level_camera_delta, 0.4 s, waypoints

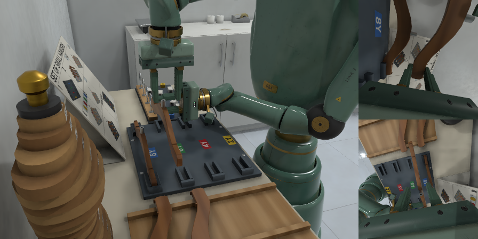R -28 265 590, -1 100 0, -96 -1 -27, 40. L -63 363 740, -96 0 -27, 1 -100 -1, 29. Base. Camera 487, 0 49 87, 100 0 0

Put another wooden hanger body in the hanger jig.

R490550526500501499500 L499500500500500500491 B500500500
